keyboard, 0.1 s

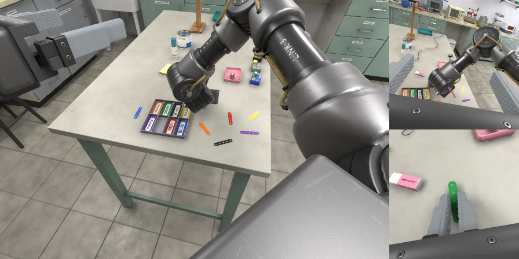R 42 494 630, 15 57 81, 98 0 -19, 12. L -142 99 262, 50 11 86, 87 -7 -49, 110. Camera 514, 0 74 67, 100 0 0

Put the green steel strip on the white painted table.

R> x12
